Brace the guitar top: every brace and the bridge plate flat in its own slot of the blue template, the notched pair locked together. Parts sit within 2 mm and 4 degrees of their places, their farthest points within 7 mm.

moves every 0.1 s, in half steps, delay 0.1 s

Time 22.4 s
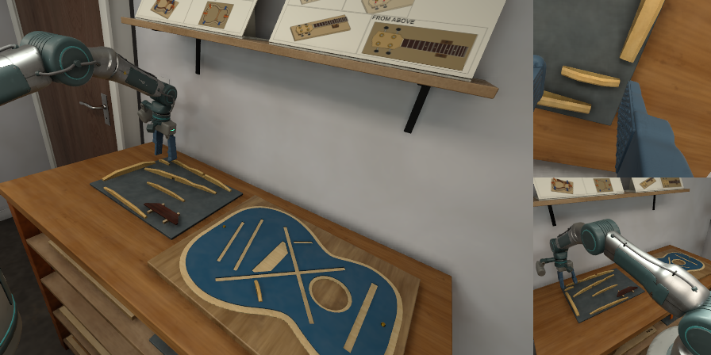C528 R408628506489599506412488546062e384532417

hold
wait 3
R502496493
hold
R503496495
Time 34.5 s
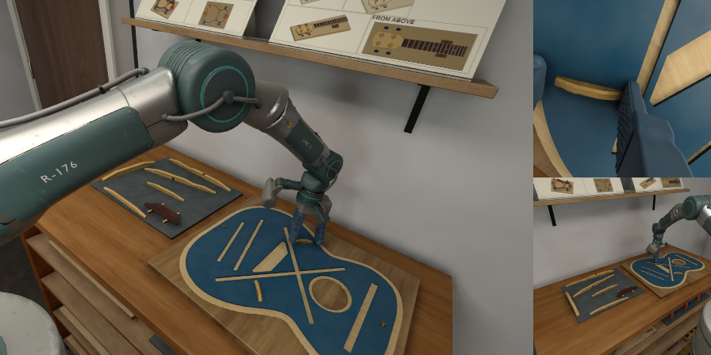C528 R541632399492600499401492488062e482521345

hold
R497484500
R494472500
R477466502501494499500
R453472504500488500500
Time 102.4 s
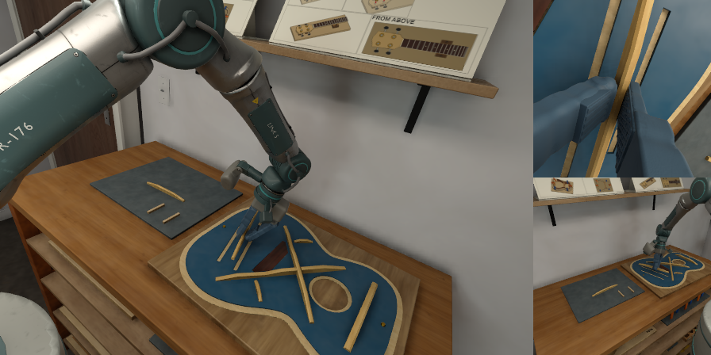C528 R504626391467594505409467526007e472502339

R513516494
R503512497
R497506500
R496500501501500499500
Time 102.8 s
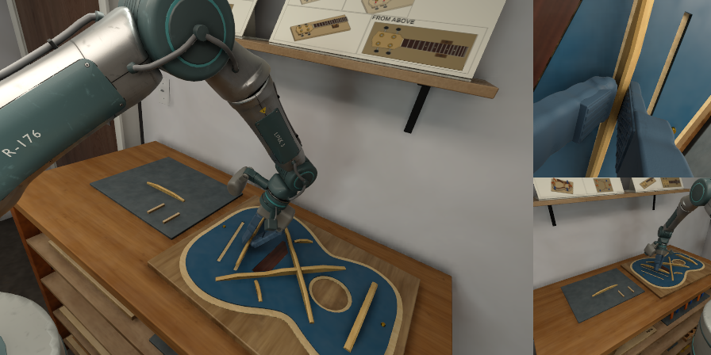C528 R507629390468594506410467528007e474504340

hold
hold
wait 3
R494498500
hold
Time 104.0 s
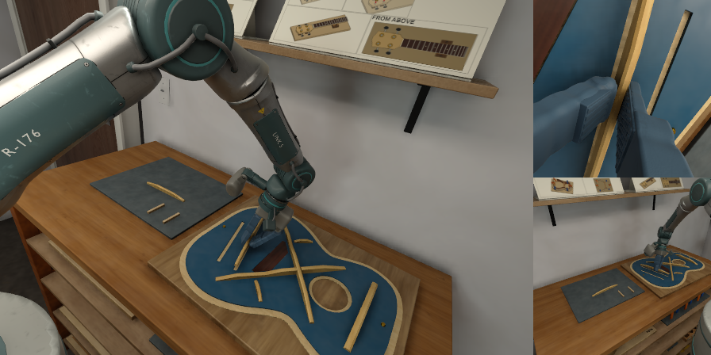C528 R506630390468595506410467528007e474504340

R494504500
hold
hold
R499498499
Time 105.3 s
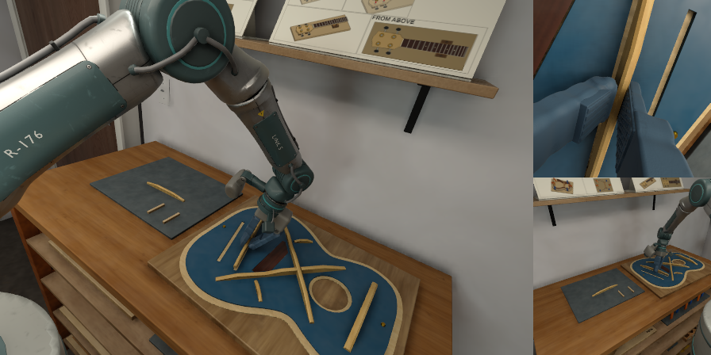C528 R505631390468595506410467528007e474505340

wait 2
R497498500
R499498501499500499500
R500498503
R499498501
R497500500
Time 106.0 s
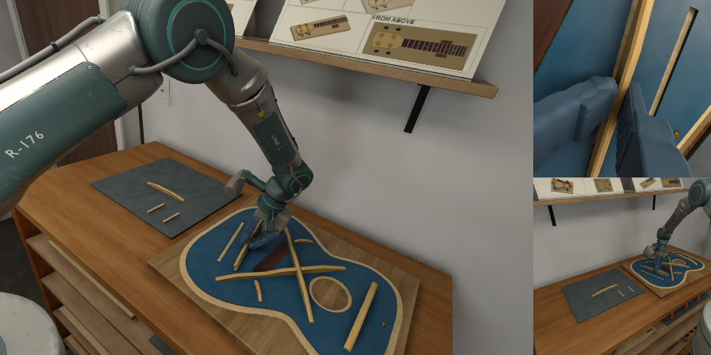C528 R506631391468595505410468528007e474505341

hold
hold
hold
R497498500500500500505
hold
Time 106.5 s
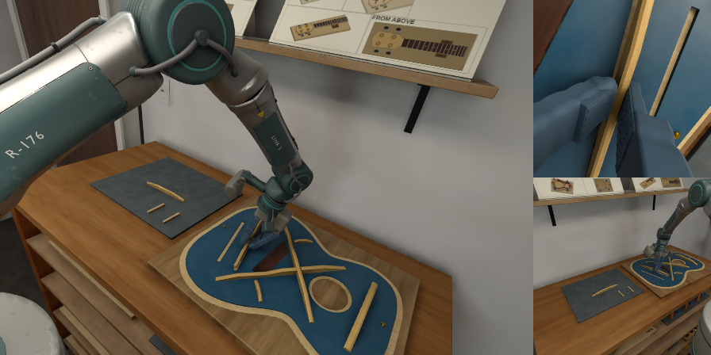C528 R506632391468595506410468528007e474505341

hold
hold
hold
hold
R499486499
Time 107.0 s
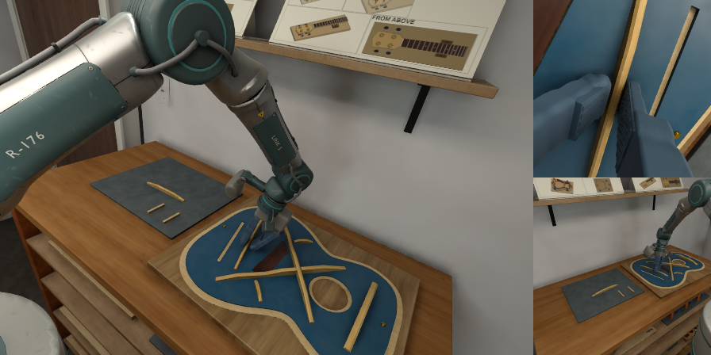C528 R506632391468595506410468528012e474505341

R496474501500498500500
R484468509500492500500
R469470519500486500500
R456476531500478500500
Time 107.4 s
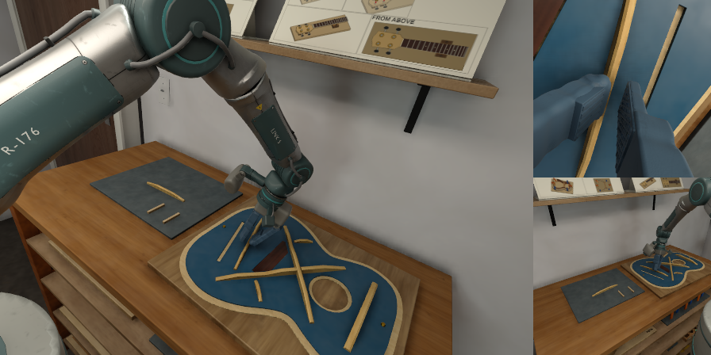C528 R503627393468595504408468524012e471503341

R444484539501472501500
R434490546501466501500
R428492551501464501500
R425494554501462501500
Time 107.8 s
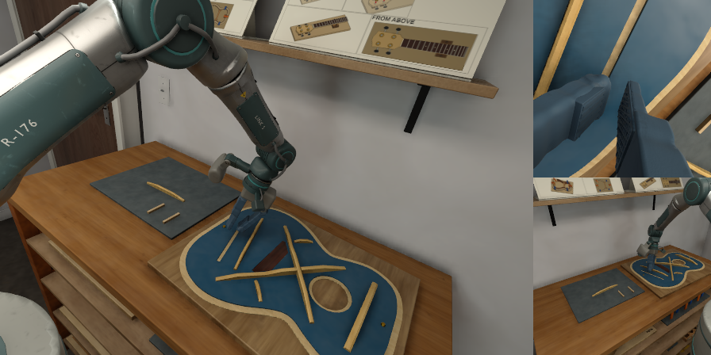C528 R491624402467594497405467503012e464503348

R425498554501462504500
R425498554501462504500
R425498554501462504500
R425496554501462501500
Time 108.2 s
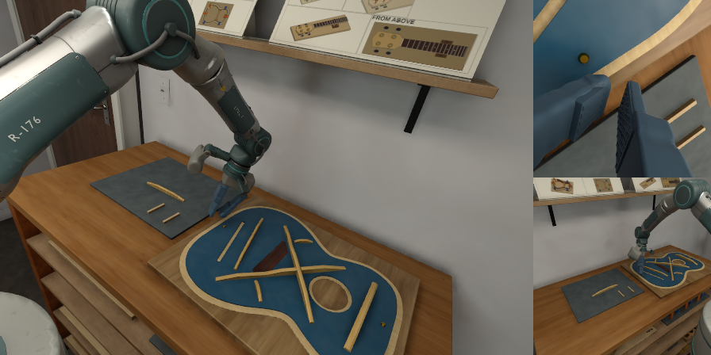C528 R476624413467594489409465477012e456506356

R426498552501462501500
R426496552501462501500
R426498552501462504500
R427498554501462504500
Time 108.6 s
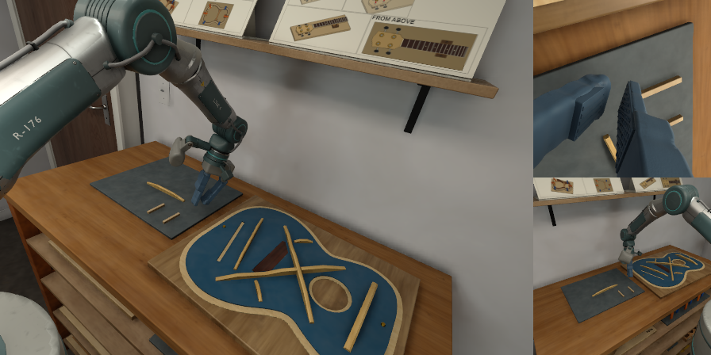C528 R463624423470594481417465457012e450509363

R427498554500462503500
R427498554500464503500
R428500551500464503500
R435502547500466503500
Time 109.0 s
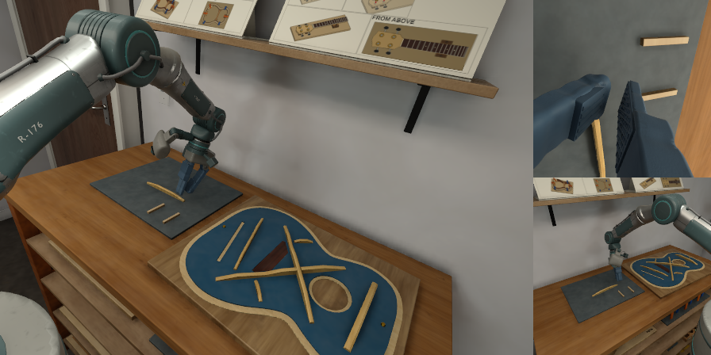C528 R446624436475593472434463434012e438519373

R441504542500468503500
R451506535500474503500
R459510529500478503500
R468514521501482501500
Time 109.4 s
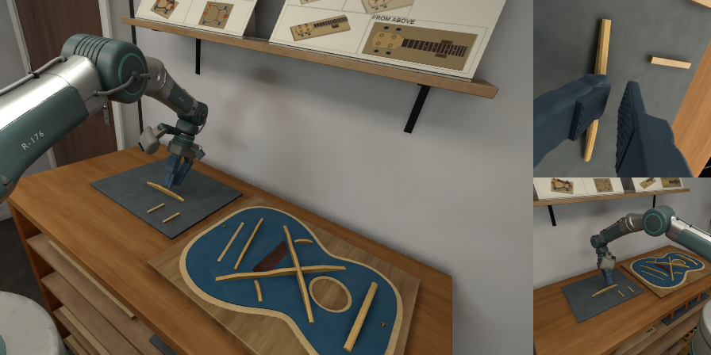C528 R435626444480592467449461423012e431529379

R476516516501486501500
R488514508
R496512501500498500500
hold
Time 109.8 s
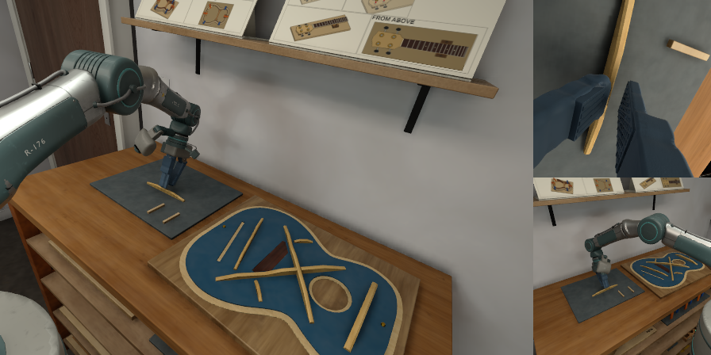C528 R432630447481592466455461420012e429534381

hold
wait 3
R503498495
R505498493
hold
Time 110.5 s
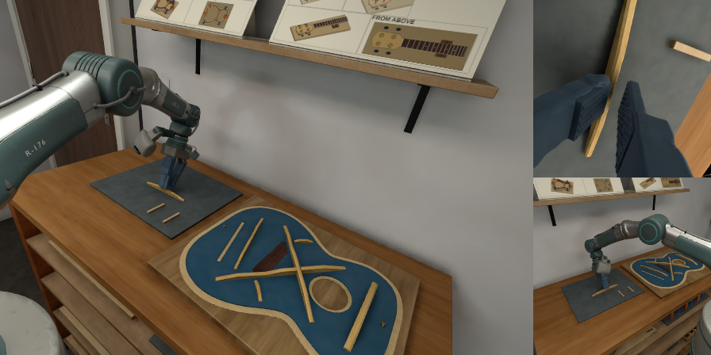C528 R432630446482592466454461420012e429534381

hold
hold
R501502499
R501510499
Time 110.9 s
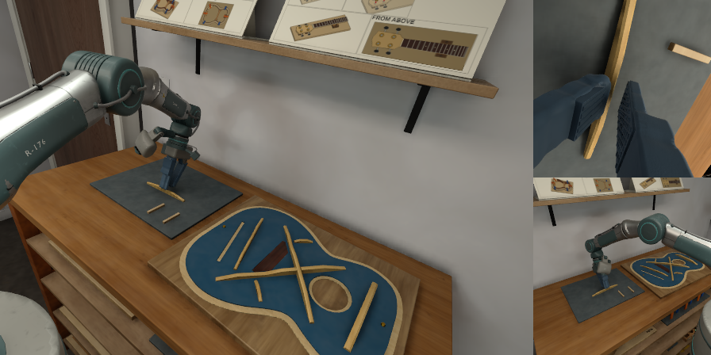C528 R432630446481592466454461420012e429534381

R502518496
R500522494
R500518494
R499514496
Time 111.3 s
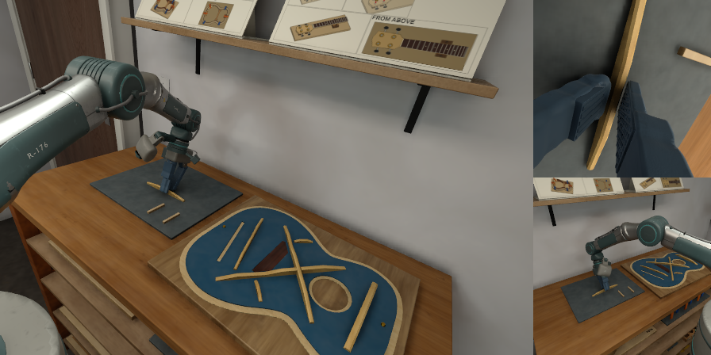C528 R433635446481592466454461420012e429537382

R499506496
hold
hold
R499500496500500500496
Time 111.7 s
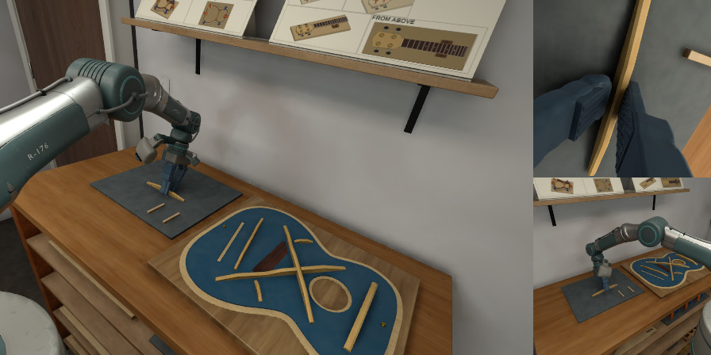C528 R433635446482592466454462420012e429537382

hold
hold
hold
hold
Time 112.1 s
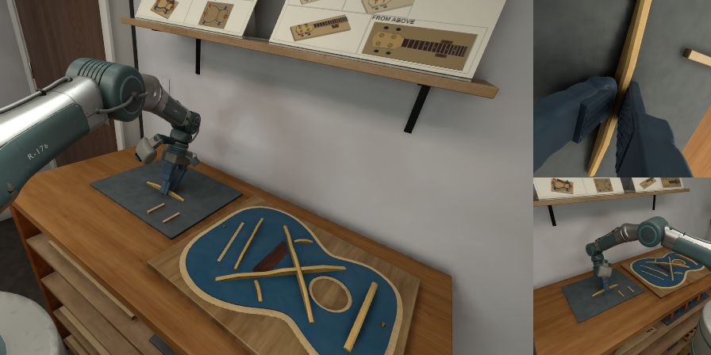C528 R432636446481592466454461420007e429537382

hold
R500488497
R500474497
R502462496
R500460494
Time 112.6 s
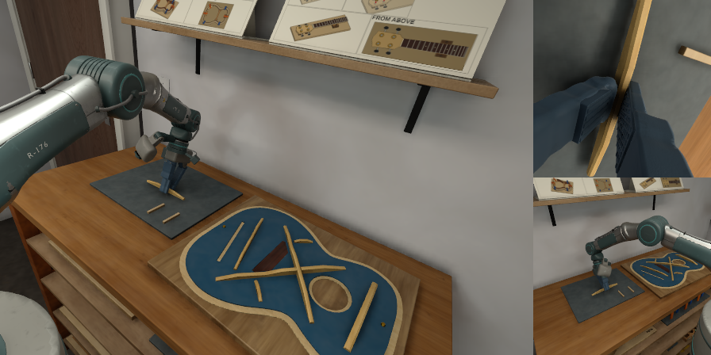C528 R432632446482592466454461420007e429535382

R502472496
R500486497
hold
hold
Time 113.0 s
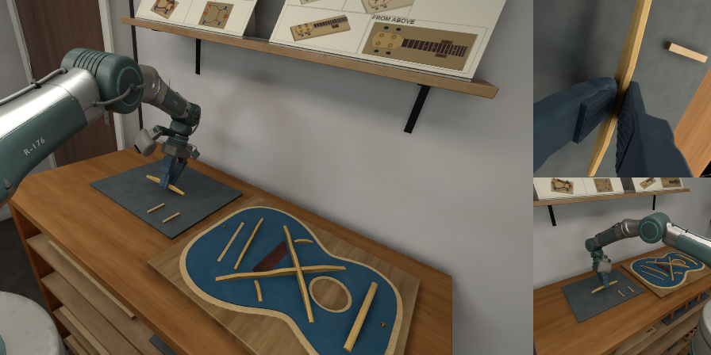C528 R432629446482592466454461420007e429533381

hold
R505488493500496500500
R511478488500492500500
R518476481500486500500
R526480475500482500500
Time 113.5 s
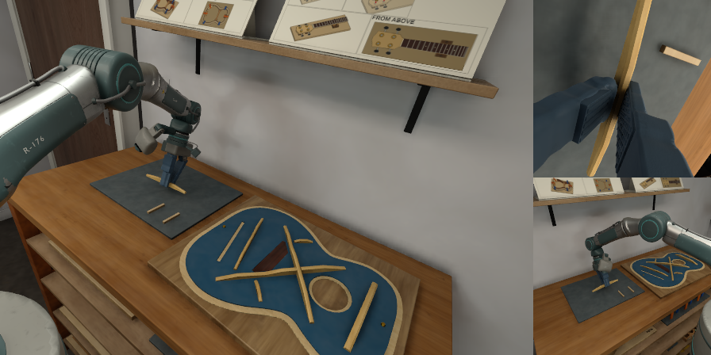C528 R434626445483592465457461418007e429532381

R533486471500476500500
R540486467500470500500
R546488459500464497500
R551490455500460497500
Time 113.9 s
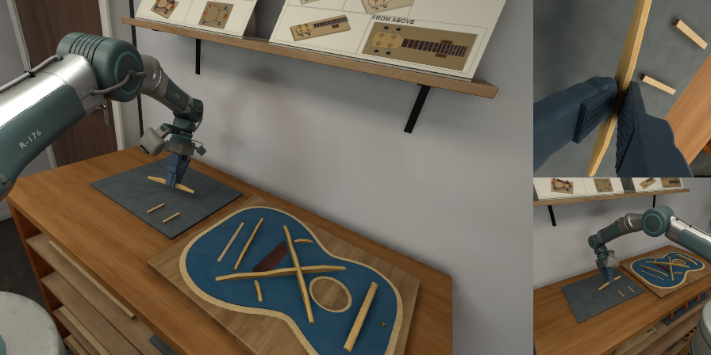C528 R442624439491592463476462411007e430524378

R554492455500458497500
R555494456501458499500
R555496456501458499500
R554496455500458497500
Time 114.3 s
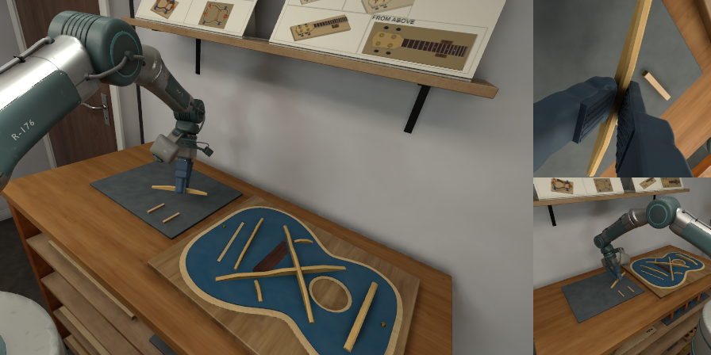C528 R453623430503593463502463407007e432516373

R554496455500458497500
R553496458501458499500
R555496456501458499500
R552496456500458497500
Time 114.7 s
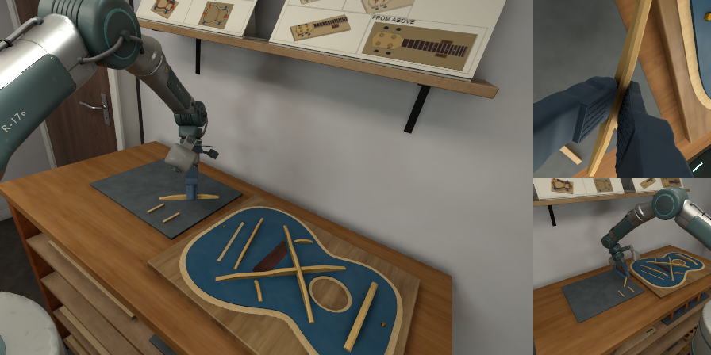C528 R464623422514593466529463412007e434509368

R552496456500458497500
R553498458501458499500
R553498458501460499500
R553496458501460499500
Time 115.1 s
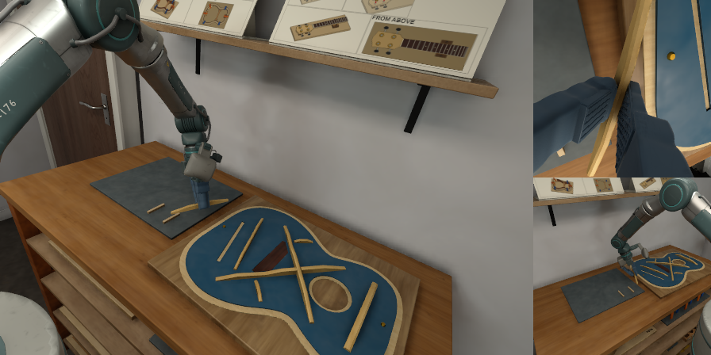C528 R475623414525593472554463424007e436502362

R551496458501458499500
R552498459501458499500
R552500459501458499500
R552500459503460500500
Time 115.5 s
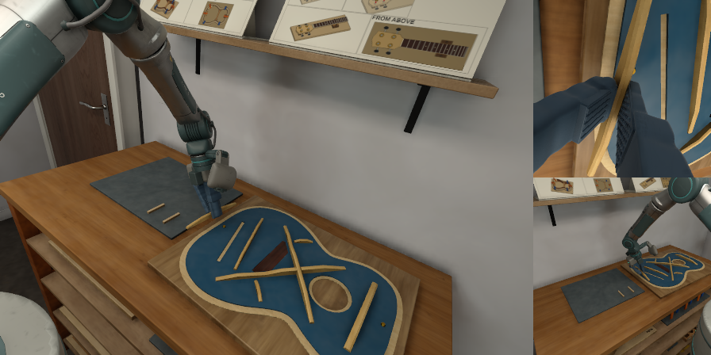C528 R485623406532593482573463443007e440495356

R546502462503462500500
R542502466501466499500
R536506471501470499500
R530506476501476499500
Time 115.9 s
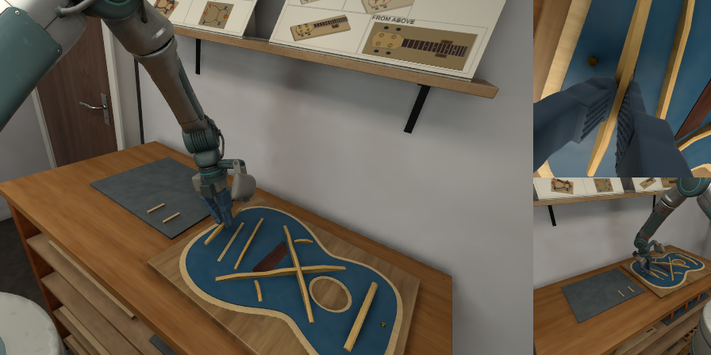C528 R494624399535593491585464462007e444492350

R522510480501482499500
R514514485500486500500
R508516491500492500500
R504512496
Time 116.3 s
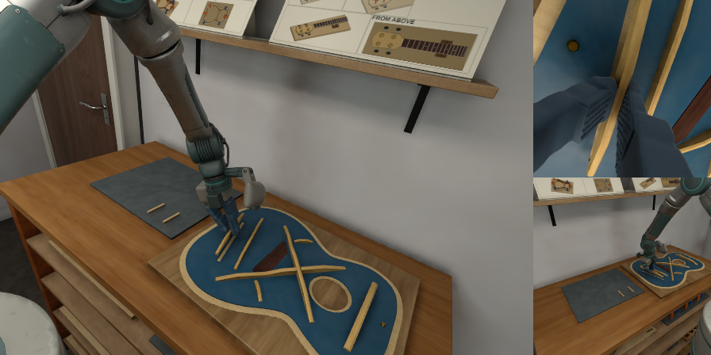C528 R498628396536593495589464471007e446492349

R500506497
hold
hold
hold
hold
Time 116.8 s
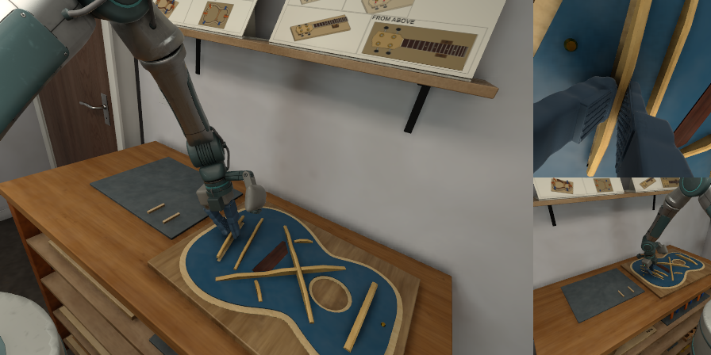C528 R498629396536593495589464471007e447492349

hold
R497498500
hold
R497498500
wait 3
R503502497
R506508498
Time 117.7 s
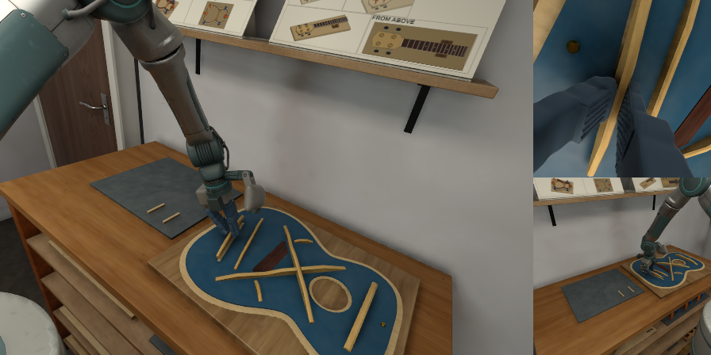C528 R498629396536593495589464471007e447492349

R506508498
R503506497
hold
hold
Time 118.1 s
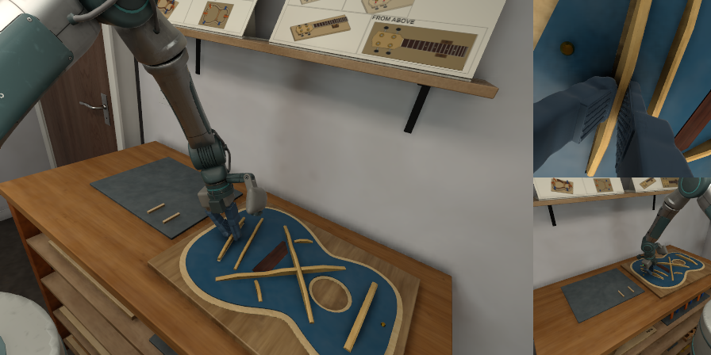C528 R499631396536593495589464471007e448494350

hold
R499498499
R497500497
hold
R498500494500500497500
hold
